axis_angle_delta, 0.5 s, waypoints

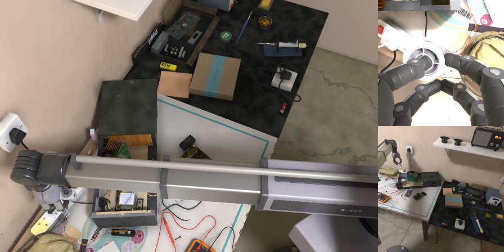R 593 702 954, 6 -3 -100, -88 48 -7, 8, tips 18 -14 146, 18 10 146, -18 4 146, -18 -6 145. Camera 24 587 2032, 46 -27 -85, -53 -85 -2

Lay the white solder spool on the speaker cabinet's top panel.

position: 11.9 -15.2 0.0; gripper: 0.0; thumb: 0.0 1.9 -0.9; index: 0.0 -2.7 -1.5; middle: 0.0 -2.7 -1.8; ring: 0.0 2.5 -1.5
